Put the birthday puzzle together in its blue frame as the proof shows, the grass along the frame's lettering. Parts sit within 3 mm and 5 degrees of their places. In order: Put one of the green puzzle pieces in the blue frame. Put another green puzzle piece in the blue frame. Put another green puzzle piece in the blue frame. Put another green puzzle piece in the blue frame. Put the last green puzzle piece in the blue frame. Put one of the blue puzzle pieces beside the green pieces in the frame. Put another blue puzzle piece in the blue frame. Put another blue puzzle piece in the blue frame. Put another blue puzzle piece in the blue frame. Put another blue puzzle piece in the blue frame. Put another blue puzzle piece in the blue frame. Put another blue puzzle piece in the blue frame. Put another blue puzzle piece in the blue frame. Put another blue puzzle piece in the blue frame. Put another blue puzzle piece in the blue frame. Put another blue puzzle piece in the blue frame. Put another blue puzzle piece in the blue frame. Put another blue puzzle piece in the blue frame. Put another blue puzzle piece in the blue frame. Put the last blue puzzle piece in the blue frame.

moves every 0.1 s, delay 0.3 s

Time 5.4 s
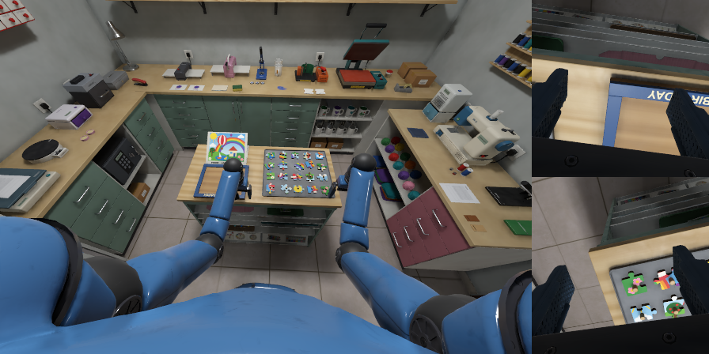C554 R587678352500600500400500509094e567645279 L468699365500600500400500509094e455647286

hold
R498499501 L498498500
R496498503500499500500 L496496501501500500500
R490497508501497500500 L489490505504500500500
R482495514501495500500 L480482508506501499500
R475492519501494500500 L474476511507501499500
R471491521502493500500 L470473512508500499500
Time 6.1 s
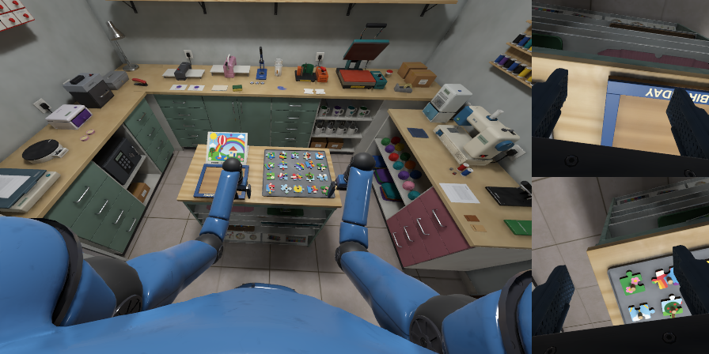C554 R586678353500600500400500508094e566645279 L466697365500600501400500509094e454647286

R470491522502492500500 L469472513509500499500
R471491523502492500500 L469472513509501499500
R472491523502493501500 L470471513509501499500
R471492522502493501500 L470471513509501499500
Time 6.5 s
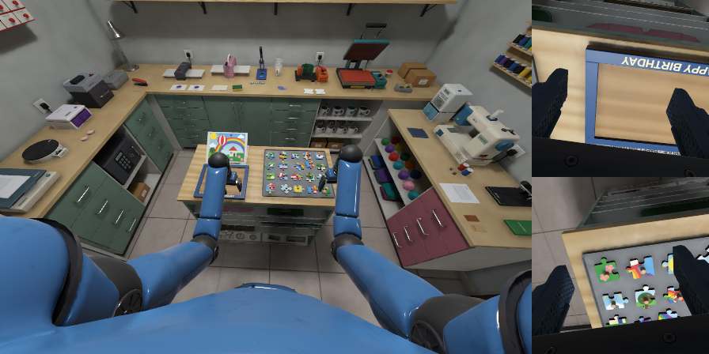C554 R575675362500600502400500498094e564642284 L454686370502599513401500510094e451647285

R472492521502493500500 L471473512509501500500
R475492519502493500500 L473475511508500500500
R482494514501495500500 L480481508506500499500
R490496508 L488489505504500500500
